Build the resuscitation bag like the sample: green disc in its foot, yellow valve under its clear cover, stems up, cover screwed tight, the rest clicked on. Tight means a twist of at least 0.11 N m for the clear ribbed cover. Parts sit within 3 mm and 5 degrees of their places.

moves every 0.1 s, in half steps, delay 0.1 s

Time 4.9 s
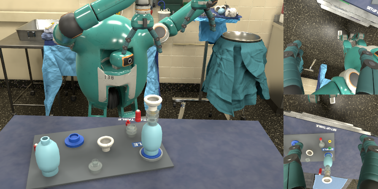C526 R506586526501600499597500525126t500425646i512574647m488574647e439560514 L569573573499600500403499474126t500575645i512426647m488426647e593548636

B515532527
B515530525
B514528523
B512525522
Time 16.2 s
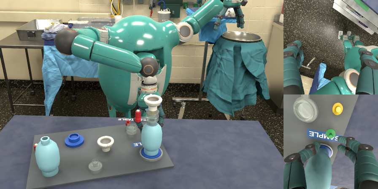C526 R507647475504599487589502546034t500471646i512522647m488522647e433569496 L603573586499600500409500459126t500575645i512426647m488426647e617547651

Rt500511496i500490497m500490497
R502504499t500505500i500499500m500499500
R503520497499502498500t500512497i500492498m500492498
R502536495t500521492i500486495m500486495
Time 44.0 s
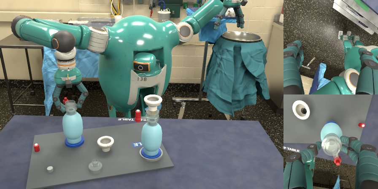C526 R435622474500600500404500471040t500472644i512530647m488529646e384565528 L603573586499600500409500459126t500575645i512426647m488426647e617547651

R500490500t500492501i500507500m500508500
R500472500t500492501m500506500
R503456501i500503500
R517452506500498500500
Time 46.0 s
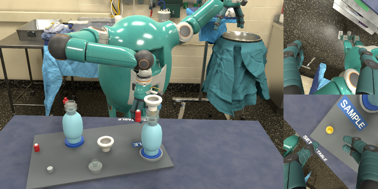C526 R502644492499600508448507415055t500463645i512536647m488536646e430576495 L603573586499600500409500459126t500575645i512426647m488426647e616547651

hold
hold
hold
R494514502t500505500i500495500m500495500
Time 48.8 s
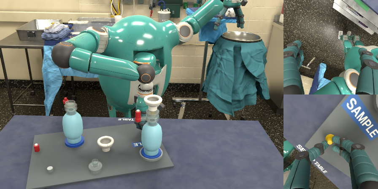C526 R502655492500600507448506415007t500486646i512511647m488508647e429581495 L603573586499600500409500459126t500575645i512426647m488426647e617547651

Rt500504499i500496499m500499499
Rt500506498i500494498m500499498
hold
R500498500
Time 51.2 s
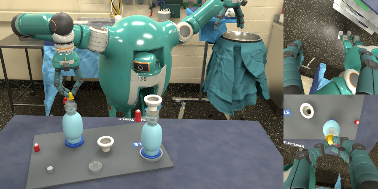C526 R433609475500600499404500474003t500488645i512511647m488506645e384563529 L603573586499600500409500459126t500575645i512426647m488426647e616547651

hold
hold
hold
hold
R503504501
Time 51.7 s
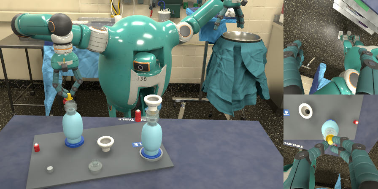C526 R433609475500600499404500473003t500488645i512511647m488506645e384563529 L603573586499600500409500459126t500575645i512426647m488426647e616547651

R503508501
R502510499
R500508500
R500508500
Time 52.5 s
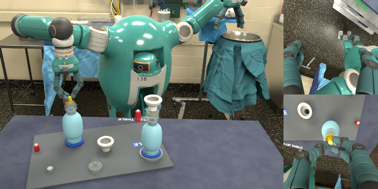C526 R434612475500600499404500473003t500488645i512511647m488506645e384563530 L603573586499600500409500459126t500575645i512426647m488426647e616547651

R500508500
R500504500
hold
hold
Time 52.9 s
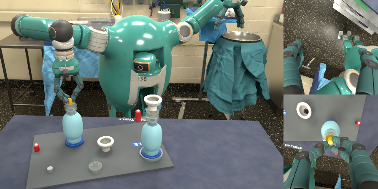C526 R434614475500600499404500473003t500488645i512511647m488506645e383564530 L603573586499600500409500459126t500575645i512426647m488426647e616547651

Rt500502499i500495498
R500498500t500501500i500498499
R500494500t500499500i500501500m500501500
R500490500t500498500i500502500m500503500
R502480495t500497500i500503500m500504500
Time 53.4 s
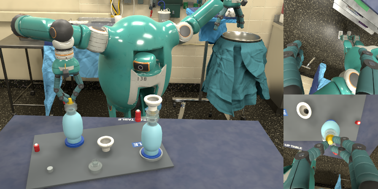C526 R434613475500600499404500473005t500487646i512512647m488506645e383564530 L603573586499600500409500459126t500575645i512426647m488426647e616547651

R506476487t500496500i500504500m500505500
R512492465t500489500i500511500m500514501
R522514440500502500500t500481500i500518500m500522502
R532538421502506499500t500481499i500519499m500523501e548508441
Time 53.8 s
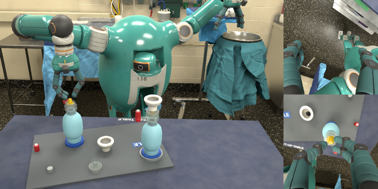C526 R436610470500600499404500473021t500479646i512519647m488515645e388564523 L603573586499600500409500459126t500575645i512426647m488426647e616547651

R541552411502510499500e558510435 Le501504497
R545560410499512498500t500494500m500509500
R549574415499514498500
R552570424499514496500
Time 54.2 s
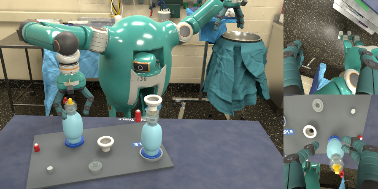C526 R444622451501600501402501481055t500463645i512535647m488534646e402568509 L603573585499600501409500459126t500575645i512426647m488426647e617548651

R555578436499512498500
R553576448499508498500
R547568460
R539556474498502501500
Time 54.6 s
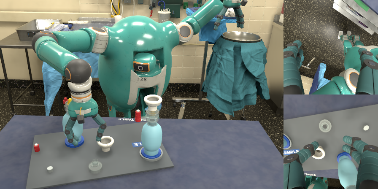C526 R455638438502600501401503488056t500463646i512536646m488535646e415577500 L603573586499600500409500459126t500575645i512426647m488426647e617548651

R528540485
R517522494
hold
hold
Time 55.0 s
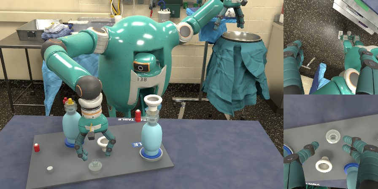C526 R461645435502600500401502489056t500463646i512536646m488535646e419580497 L603573586499600500409500459126t500575645i512426647m488426647e617548651

hold
R494514500
R489530500
R489542500
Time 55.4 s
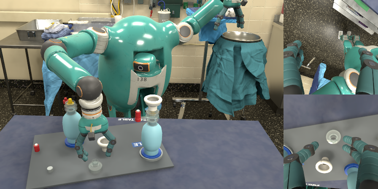C526 R460647435502600500401502489056t500463646i512536646m488535646e419581498 L603573586499600500409500459126t500575645i512426647m488426647e617548651

R494542500499500498500
R498536501
R500526500
R500514500
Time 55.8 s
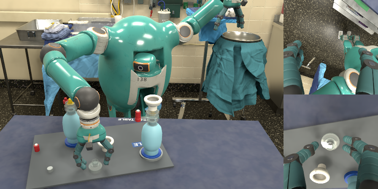C526 R459656435503600500401503489056t500463646i512536646m488535646e418584497 L603573586499600500409500459126t500575645i512426647m488426647e617548651

hold
hold
hold
Rt500509500i500492500m500492500
Rt500512500i500488500m500488500
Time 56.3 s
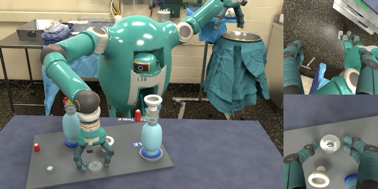C526 R459657435503600500401503489053t500464646i512535646m488534647e418585497 L603573586499600500409500459126t500575645i512426647m488426647e617548651

Rt500511500i500488500
Rt500507498i500495499m500495499
Rt500515495i500489497m500490497
R502500499t500525490i500482494m500484494
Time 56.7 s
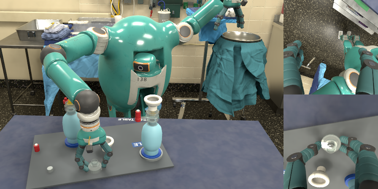C526 R459657435503600500401503489038t500472645i512528647m488526646e418585497 L603573586499600500409500459126t500575645i512426647m488426647e617548651

R501490502500498500500t500525490i500480494m500482494
R498470505500494500500t500525490i500478493m500481494
R491448514500480500500
R485428527500460500500
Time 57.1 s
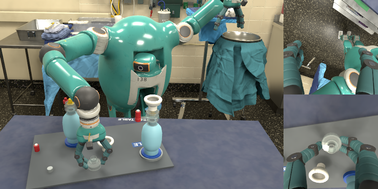C526 R458651437503600500402503482036t500474645i512527646m488526646e416582499 L603573586499600500409500459126t500575645i512426647m488426647e617548651

R476418539500440500500e459454527
R472412545498424501500e456452530
R471414548499414503500e455458534
R472424549501412502500
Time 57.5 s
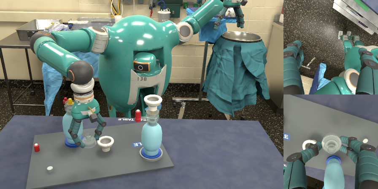C526 R452633446501600501424501435036t500474645i512527646m488526646e407572505 L603573586499600500409500459126t500575645i512426647m488426647e616547651

R471424548500412500500
R469430548500412500500
R464430552498412501500
R460430558498412501500
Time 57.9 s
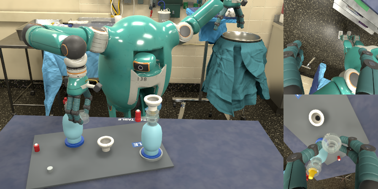C526 R446617457501600500480501402036t500474645i512527646m488526646e397567513 L603573586499600500409500459126t500575645i512426647m488426647e616547651

R457440562500420500500
R454454563501430502500
R454478554501446502500
R462502540500464500500
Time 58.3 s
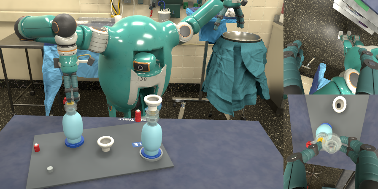C526 R436607470500600500531500405036t500474645i512527646m488526646e388564524 L603573586499600500409499459126t500575645i512426647m488426647e616547651

R475512525500480500500
R491508510
R499502503502498499500
hold
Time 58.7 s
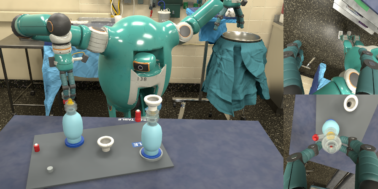C526 R433608473500600500540500408036t500474645i512527646m488526646e384564528 L603573586499600500409500459126t500575645i512426647m488426647e616547651

hold
R500502500
R503506503
R506508504
R505510502
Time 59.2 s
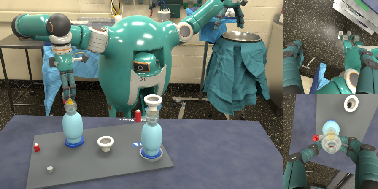C526 R433609474500600501540500408036t500474645i512527646m488526646e384564528 L603573586499600500409500459126t500575645i512426647m488426647e616547651

R502510499
R500510500
R500510500
R500510500
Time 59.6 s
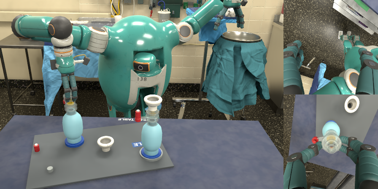C526 R434611474500600501540500408036t500474645i512527646m488526646e384564528 L603573586499600500409500459126t500575645i512426647m488426647e616547651

R500510500
R500510500
R500510500
R500510500
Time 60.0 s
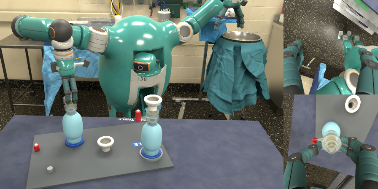C526 R434614474500600501540500408036t500474645i512527646m488526646e384564528 L603573586499600500409500459126t500575645i512426647m488426647e616547651

R500510500
hold
R500500500
hold
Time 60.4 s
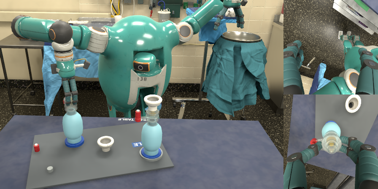C526 R434615474500600500540500408036t500474645i512527646m488526646e384565528 L603573586499600500409500459126t500575645i512426647m488426647e616547651

hold
R500500500
hold
Rt500524492
R500502500500512500500
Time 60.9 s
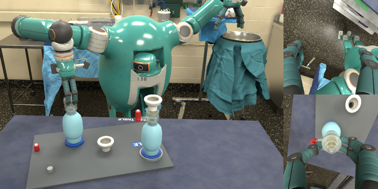C526 R434614474500600501540500408036t500474645i512527646m488526646e384565528 L603573586499600500409500459126t500575645i512426647m488426647e616547651

R500504500500534500500
R500504500501558502500
R503506501501576502500
R503506501500586500500
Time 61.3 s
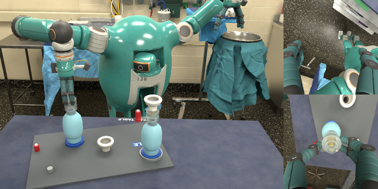C526 R434615474500600500503500400036t500474645i512527646m488526646e384565528 L603573586499600500409500459126t500575645i512426647m488426647e616547651

R502504499500590500500
R502506499503592501500
R502506499503592501500
R502506499500590500500
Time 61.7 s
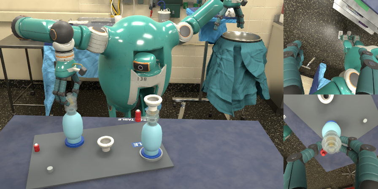C526 R434615474500600501441501419036t500474645i512527646m488526646e384565528 L603573586499600500409500459126t500575645i512426647m488426647e616547651

R502506499500590500500
R501506497503592501500
R501504497503592501500
R501506497501590502500
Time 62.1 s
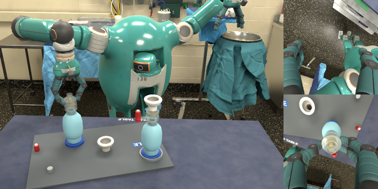C526 R435615474500600501404500473036t500474645i512527646m488526646e384565527 L603573586499600500409500459126t500575645i512426647m488426647e616547651

R501506497500590500500
R501506497500590500500
R499506496503592501500
R500506496503590501500
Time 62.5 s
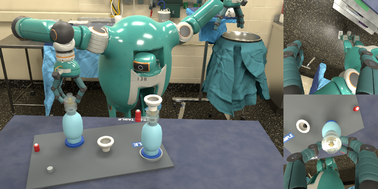C526 R435615473500600501407500538036t500474645i512527646m488526646e385565527 L603573586499600500409500459126t500575645i512426647m488426647e616547651

R499506496502590499500
R499506498500590500500
R497506499501590502500
R497506497503590501500
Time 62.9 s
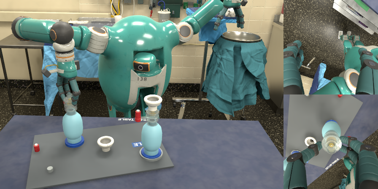C526 R435615473500600500450500586036t500474645i512527646m488526646e385566527 L603573586499600500409500459126t500575645i512426647m488426647e616547651

R497506497503592501500
R497506499503590501500
R497506499501590502500
R497506499501592502500
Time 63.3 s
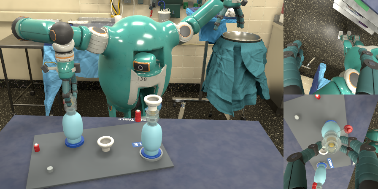C526 R435615473500600501505499600036t500474645i512527646m488526646e385566527 L603573586499600500409500459126t500575645i512426647m488426647e616547651

R496506500502590499500
R496506500502590499500
R496506500503590501500
R498506501503592501500
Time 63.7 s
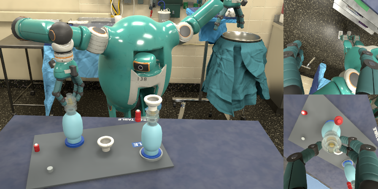C526 R434615473501600500566499576036t500474645i512527646m488526646e384566527 L603573586499600500409500459126t500575645i512426647m488426647e616547651

R498508501503590501500
R496506501503590501500
R496506501500564500500
R498506501500530500500
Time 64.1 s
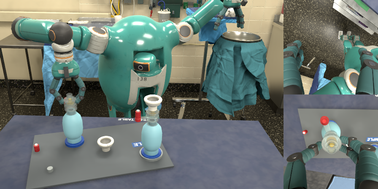C526 R434615473500600500598500522035t500474645i512527646m488526646e384566527 L603573586499600500409500459126t500575645i512426647m488426647e616547651

hold
hold
R500500500t500516495i500485496m500487497
Rt500504499i500496499m500497499
Rt500499500i500501500m500501500
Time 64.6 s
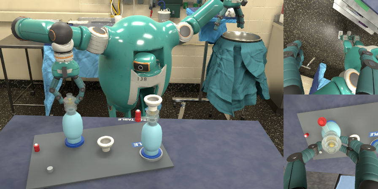C526 R434615473500600500599500515036t500474645i512527646m488526646e384566528 L603573586499600500409500459126t500575645i512426647m488426647e616547651

R500500500500492500500t500498500i500502500m500502500
R500496500500454500500t500497500i500503500m500503500
R501490497500412500500t500494500i500505500m500505500
R501484497500390500500t500493500i500505500m500505500
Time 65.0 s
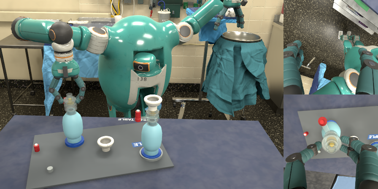C526 R434614473500600501593500537042t500470645i512530646m488529646e384566527 L603573586499600500409500459126t500575645i512426647m488426647e616547651

R502484499498386501500t500495500i500503500m500504500
R502486499497386499500t500498500
R502488499500386500500
R503492501500388500500
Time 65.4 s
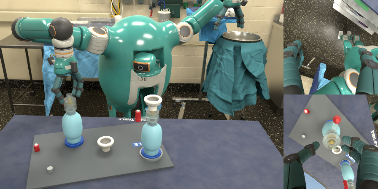C526 R434611473500600500544500590051t500465645i512534646m488533646e385566527 L603573586499600500409500459126t500575645i512426647m488426647e616547651

R503498501498388501500
R503500501498388501500
R501500502498388501500
R501500502500386500500
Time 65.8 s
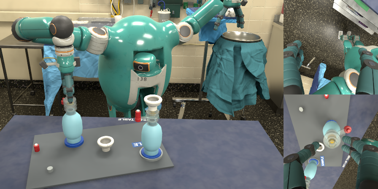C526 R435610473499600500454500589052t500465645i512534646m488533646e385567526 L603573586499600500409500459126t500575645i512426647m488426647e616547651

R501500502500386500500e500494504
R501502504500388500500
R501500504497388499500
R499500503497386499500
